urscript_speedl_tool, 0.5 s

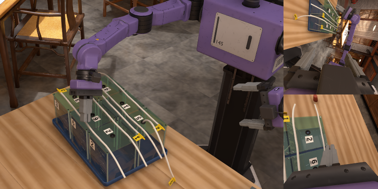R -144 778 934, 1 83 -56, -79 -34 -51, 2. L 309 613 818, -65 44 62, -27 -89 36, 94. Camera 966, 3 59 81, 100 -5 0

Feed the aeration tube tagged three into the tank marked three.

speedl(in_tool([-0.017, -0.015, 0.033, 0.00, 0.00, 0.00]), a=5) # right
rq_move(239) # right
speedl(in_tool([0.000, 0.000, 0.000, 0.00, 0.00, 0.00]), a=5) # left
rq_move(0) # left
